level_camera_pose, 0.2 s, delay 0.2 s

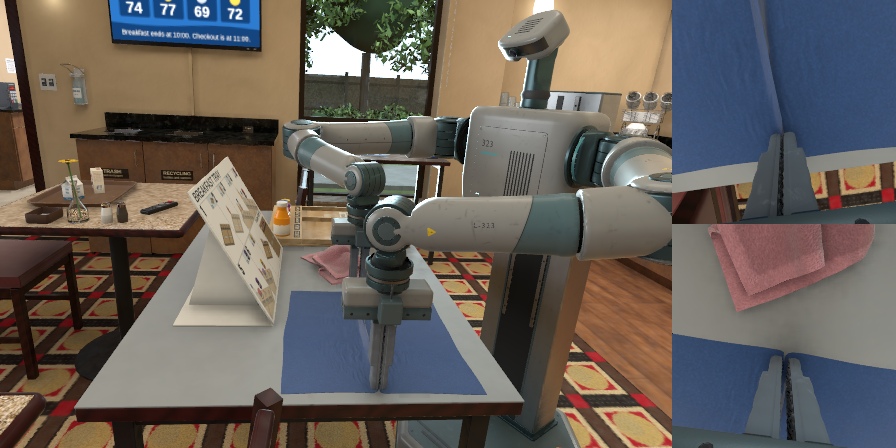R 69 435 891, 0 100 0, 100 0 7, 6. L 88 435 579, 0 100 0, 100 0 6, 2. Base. Camera 448, 1 30 95, 100 -5 0
R517609473500600500600500507006 L522609395500600500600500506002 B500500500

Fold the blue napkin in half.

R517604473500600500600500507000 L522604394500600500600500506000
